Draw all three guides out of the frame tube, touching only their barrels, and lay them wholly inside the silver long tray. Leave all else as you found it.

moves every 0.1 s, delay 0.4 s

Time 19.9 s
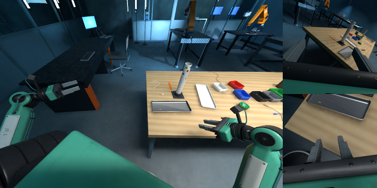C543 R583617317459568560582500557037e592653227 L412582359581501559557476422110e372624245

L522481525500504486500e501503534
L524482528499504487500e501502536
L526484530499503488500e502500538
L529487532499501491500
L531492534500499495500
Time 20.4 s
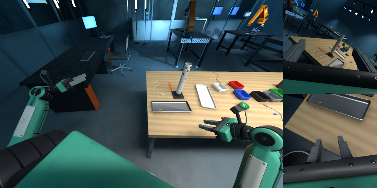C543 R583617316459568560582500557037e592653227 L422574371583481552543464417110e372626260

L534498535502497500500e509500539
L538504535505494505500e512501538
L542507534507492510500e514501537
L545509531509491513500e516501536
L549509527510493514500e518501536
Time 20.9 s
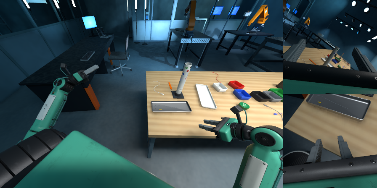C543 R583617316459568560582500557037e592652227 L438569389581470550537459417110e374626280

L555509522509496514500e520500536
L560509516506500513500e522498537
L566510508502504510500e524497536
L570512501498508508500e525495536
L572513496495511508500e526493536
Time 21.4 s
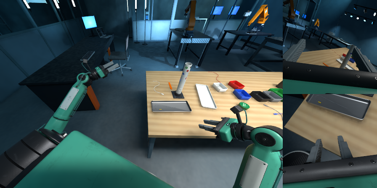C543 R583617316459568560582500557037e592652227 L463574406580478556552481417110e383626300

L573514491493512509500e527490537
L571514487492512510500e526487536
L568514485493511510500e526485534
L563514484494510511500e526482533
L557514483495508513500e525480531
